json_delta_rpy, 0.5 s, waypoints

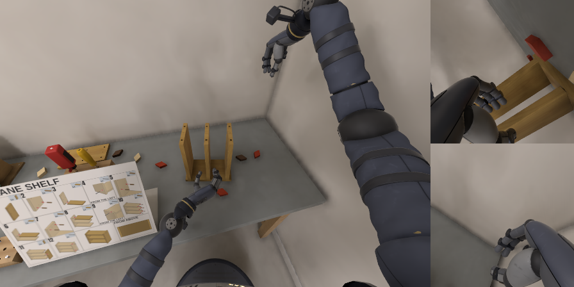R 703 -200 441, 0 0 -100, 97 24 0, 21, tips 15 29 124, 23 64 126, 6 65 125, -10 40 66, -22 39 60. L 467 32 124, 100 -1 1, 1 100 0, 41, tips 15 -18 124, 21 -75 125, 4 -75 125, -12 -76 121, -27 -78 109. Base. Head 0 47. Camera 129 -1 670, 68 0 -73, 0 -100 0

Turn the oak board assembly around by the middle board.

{"right": {"position": {"x": 0.4, "y": 0.8, "z": -0.2}, "thumb": {"thumb_x": -0.1, "thumb_y": 0.1, "thumb_z": -0.1}, "index": {"index_x": 0.0, "index_y": 0.1, "index_z": 0.0}, "middle": {"middle_x": 0.0, "middle_y": -0.4, "middle_z": 0.2}, "ring": {"ring_x": 0.0, "ring_y": 0.0, "ring_z": -0.1}, "little": {"little_x": 0.2, "little_y": 0.0, "little_z": 0.1}}, "left": {"position": {"x": 85.8, "y": -0.6, "z": -0.2}, "rotation": {"roll": 0.0, "pitch": 0.0, "yaw": 0.1}, "thumb": {"thumb_x": -0.1, "thumb_y": 0.2, "thumb_z": 0.0}, "index": {"index_x": 0.0, "index_y": 0.2, "index_z": 0.1}, "middle": {"middle_x": 0.0, "middle_y": 0.8, "middle_z": -0.5}, "ring": {"ring_x": 0.0, "ring_y": 0.2, "ring_z": 0.0}, "little": {"little_x": 0.1, "little_y": 0.1, "little_z": 0.0}}, "base": {"forward": -0.2, "left": 0.0, "turn_left": 0.0}}
